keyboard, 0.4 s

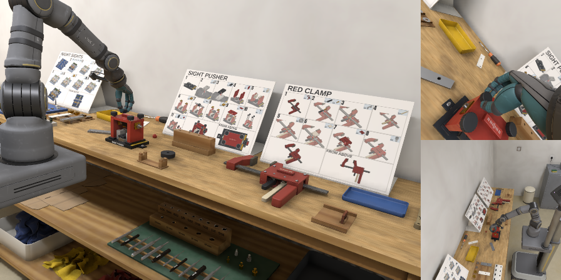R -310 303 1355, -2 100 -1, 46 1 89, 17, tips 13 26 104, 20 55 105, 6 55 105. Base. Camera 422, 2 28 96, 100 -7 0

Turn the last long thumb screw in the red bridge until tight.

> r1 w1 e40 x15
